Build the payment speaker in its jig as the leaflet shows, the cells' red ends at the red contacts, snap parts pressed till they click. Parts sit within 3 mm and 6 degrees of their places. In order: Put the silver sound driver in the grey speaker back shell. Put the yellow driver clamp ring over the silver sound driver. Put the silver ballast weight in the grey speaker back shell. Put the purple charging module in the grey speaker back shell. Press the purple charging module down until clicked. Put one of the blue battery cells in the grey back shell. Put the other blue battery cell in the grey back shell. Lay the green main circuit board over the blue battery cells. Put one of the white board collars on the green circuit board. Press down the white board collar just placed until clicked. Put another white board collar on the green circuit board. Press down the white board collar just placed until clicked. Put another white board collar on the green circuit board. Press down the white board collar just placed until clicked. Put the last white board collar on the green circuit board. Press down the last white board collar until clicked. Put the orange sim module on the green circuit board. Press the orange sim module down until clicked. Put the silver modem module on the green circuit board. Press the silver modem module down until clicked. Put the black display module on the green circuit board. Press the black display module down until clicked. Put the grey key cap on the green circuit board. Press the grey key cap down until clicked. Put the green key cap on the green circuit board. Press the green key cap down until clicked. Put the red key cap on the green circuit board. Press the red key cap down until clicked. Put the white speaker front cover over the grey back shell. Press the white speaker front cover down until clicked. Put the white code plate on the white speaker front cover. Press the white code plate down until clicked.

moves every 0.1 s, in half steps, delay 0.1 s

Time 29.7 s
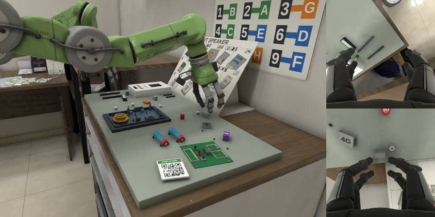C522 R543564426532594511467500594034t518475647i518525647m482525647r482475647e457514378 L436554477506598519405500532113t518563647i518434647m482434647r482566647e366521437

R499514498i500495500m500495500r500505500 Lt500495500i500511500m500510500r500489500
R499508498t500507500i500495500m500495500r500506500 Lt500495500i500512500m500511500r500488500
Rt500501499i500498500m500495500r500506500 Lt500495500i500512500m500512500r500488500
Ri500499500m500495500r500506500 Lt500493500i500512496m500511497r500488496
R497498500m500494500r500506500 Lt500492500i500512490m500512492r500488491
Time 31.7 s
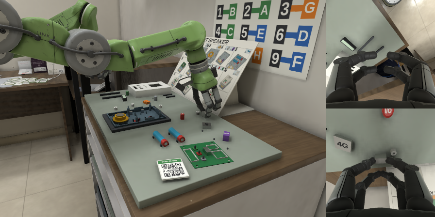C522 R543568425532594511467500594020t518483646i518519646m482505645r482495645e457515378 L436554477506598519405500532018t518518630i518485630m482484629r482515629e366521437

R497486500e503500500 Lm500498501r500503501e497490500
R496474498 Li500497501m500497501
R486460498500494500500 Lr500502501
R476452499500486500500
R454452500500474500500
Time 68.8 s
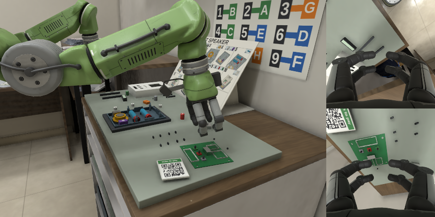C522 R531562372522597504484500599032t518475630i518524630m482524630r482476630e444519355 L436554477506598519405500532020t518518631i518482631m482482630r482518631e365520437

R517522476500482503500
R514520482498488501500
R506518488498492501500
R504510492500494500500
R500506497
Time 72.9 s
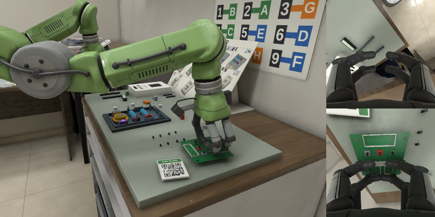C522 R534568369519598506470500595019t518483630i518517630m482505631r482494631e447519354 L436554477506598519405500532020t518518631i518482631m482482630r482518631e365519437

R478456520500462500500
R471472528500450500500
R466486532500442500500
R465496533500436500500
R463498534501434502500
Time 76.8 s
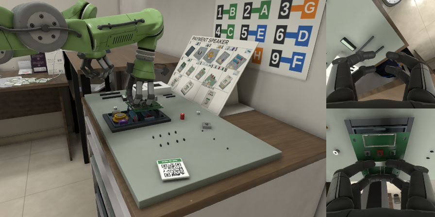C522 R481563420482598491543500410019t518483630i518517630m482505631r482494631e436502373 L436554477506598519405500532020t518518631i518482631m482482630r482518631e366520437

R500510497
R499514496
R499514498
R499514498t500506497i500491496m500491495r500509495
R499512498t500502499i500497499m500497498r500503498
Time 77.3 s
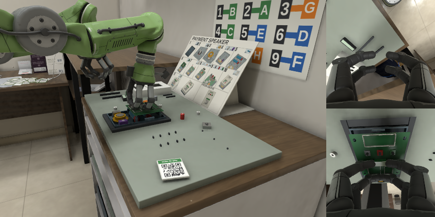C522 R481566420482598492543500410018t518483630i518517630m482505631r482494631e435505373 L436554477506598519405500532020t518518631i518482631m482482630r482518631e366520437

R499508498t500499500i500501500m500501500r500499500
R499502498t500499500i500501500
Rt500498500i500502500m500502500r500498500
Rt500498500i500502500m500502500r500498500
Rt500495500i500506500m500507500r500493500
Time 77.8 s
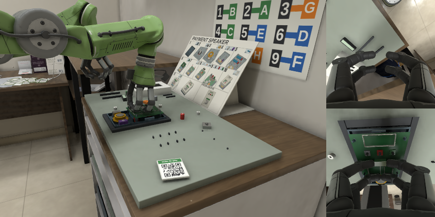C522 R481568420482598492543500410024t518480631i518520631m482508631r482492631e435505373 L436554477506598519405500532020t518518631i518482631m482482630r482518631e366520437

Rt500492500i500508500m500516500r500485500
Rt500495500m500514499r500486499
hold
Rt500494501i500498500
R499494498t501500500 L501498494
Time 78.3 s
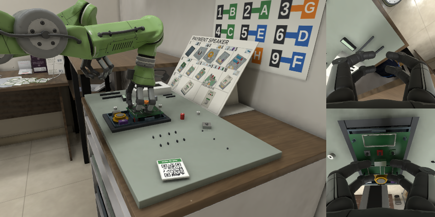C522 R481568420482598492543500410038t518473631i518527631m482523630r482477631e435505373 L436554477506598519405500532020t518518631i518482631m482482630r482518631e366520437

R500484497500504500500t500495503i500499500m500499500r500501500 L504498489
R507470492500510500500t500500501i500496498m500495498r500505498 L512498480
R517454486500520500500t500505499i500499500m500501500r500500501 L524498463
R528446481500534500500t500502498i500495501m500497501r500504501 L538502442e519498508
R537450473500548500500t500506498i500496501m500498501 L552506421e529500508
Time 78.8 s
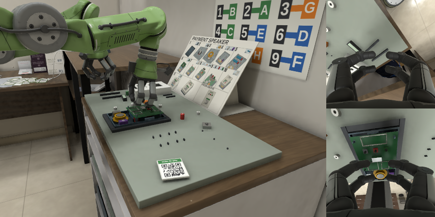C522 R485559417481598495529500404033t518474631i518523630m482521630r482479631e437501372 L441554470506598519405500532020t518518631i518482631m482482630r482518631e368520438

R545462467500556500500t500506499i500495500 L560516412e541504503
R551480465500560500500 L564532407
R551492465500564500500t500505500 L559544413
R551496465500564500500t500500499i500498499m500498499r500502499 L550550428
R548498464500564500500t500502499i500494498m500494498r500505497 L535546447
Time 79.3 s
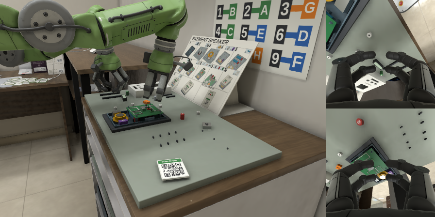C522 R497554410481598504480500402022t518480630i518518631m482519630r482482631e442502369 L456561450506598519405499532020t518518631i518482631m482482630r482518631e378523439

R548498464500564500500t500499500i500499500m500500501r500500499 L520536467
R548498464499564498500t500502501i500502501m500501501 L508524484500500497500
R550498466499562498500r500497501 L501510494
R548498467500562500500
R548500467500564500500m500501500
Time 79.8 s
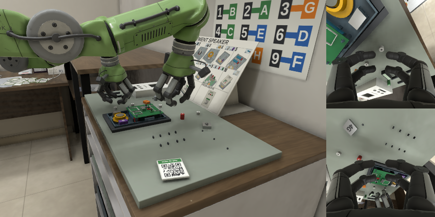C522 R512554401486598515426500433020t518482631i518518631m482518631r482482630e450507364 L461568444507598520405500532020t518518631i518482631m482482630r482518631e382527437

R550500466499564498500
R548498464499564498500
R548498464500564500500
R550498466500564500500
R548498467500564497500
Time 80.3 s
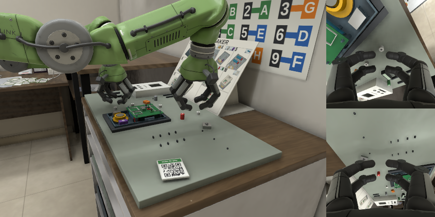C522 R526554392496598519401499485020t518482631i518518631m482518631r482482630e456510361 L461568444507598519405500532020t518518631i518482631m482482630r482518631e382527437

R548498467500564497500
R548498467499566498500
R548498467500564500500
R548498467500564500500
R546498469499562498500
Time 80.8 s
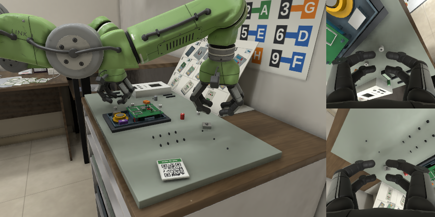C522 R539554385507598519407499537020t518482631i518518631m482518631r482482630e460512359 L461568444507598519405500532020t518518631i518482631m482482630r482518631e382527437

R543498471499558498500
R535498477499548498500
R525496483499536498500
R514496489502524499500
R506498495502512499500
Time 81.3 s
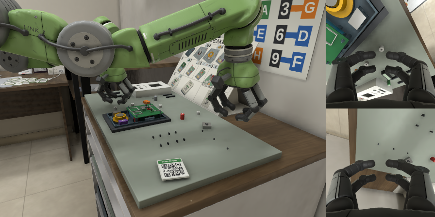C522 R549554379514598513431500573020t518482631i518518631m482518631r482482630e466511358 L461568444507598519405500532020t518518631i518482631m482482630r482518631e382527437

R502498499
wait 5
R496498501
hold
hold
L497498502
R497498502
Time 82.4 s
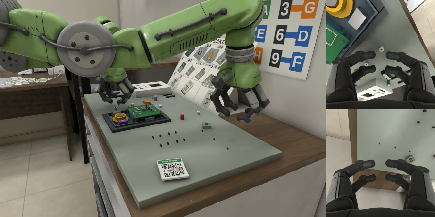C522 R550554378515598514434500575020t518482631i518518631m482518631r482482630e466511357 L461568444507598519405500532020t518518631i518482631m482482630r482518631e382527437

L496500501
L497506502
L498512504498500501500
L500518503
R497498500 L498524501t500497500i500502500m500502500r500498500
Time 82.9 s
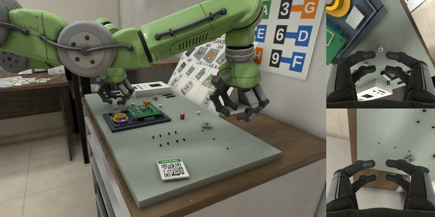C522 R550554379515598514434500575020t518482631i518518631m482518631r482482630e466511358 L460570445506598519405500532020t518518631i518482631m482482630r482518631e382528438

L498524501t500494500i500505500m500505500r500495500
L497516500t500495500
L497508500t500496500i500505500m500505500r500495500
Lt500497500i500505500m500505500r500495500
Lt500502500i500501500m500505500r500495500
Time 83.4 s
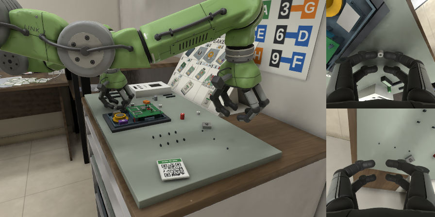C522 R550554378515598514434500575020t518482631i518518631m482518631r482482630e466511357 L460575445506598519405500532009t518512631i518487631m482487630r482513631e381529438

Li500499500m500505500r500495500
Lm500505500r500495500
Lm500505500r500495500
Lt500497499i500504498m500502498r500497498
Lt500494498i500509496m500506496r500494496
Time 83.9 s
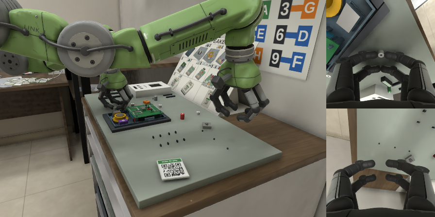C522 R550554378515598514434500575020t518482631i518518631m482518631r482482630e466511357 L460575445506598519405500532012t518514631i518487631m482493631r482507631e381529438

Lt500491496i500512494m500509493r500490493
Lt500493496r500491494
Lt500493496i500511495m500509495
hold
L498496501r500491495
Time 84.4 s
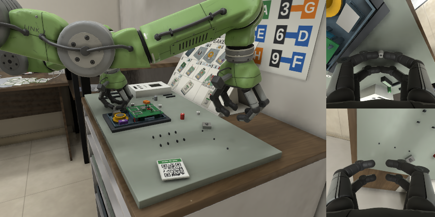C522 R550554378515598514434500575020t518482631i518518631m482518631r482482630e466511357 L460575445506598519405500532006t518511630i518489630m482495629r482506629e381529438

L498488501
L497478500499502498500
L505466493499504498500
L516454485500508500500
L532452470500516500500
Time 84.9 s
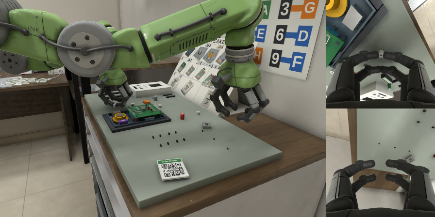C522 R550554378515598514434500575020t518482631i518518631m482518631r482482630e466511357 L461569444507598518406500534006t518511630i518489630m482495629r482506630e383527437

L545458457500524500500
L549476452500528500500
L547492453499526498500
L534504466499520498500
L518508481499512498500
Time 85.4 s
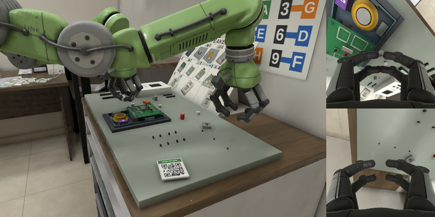C522 R550554378515598514434500575020t518482631i518518631m482518631r482482630e466511358 L473563434510598517414500551006t518511630i518489630m482495629r482506630e393523435

L507506492
hold
hold
hold
hold
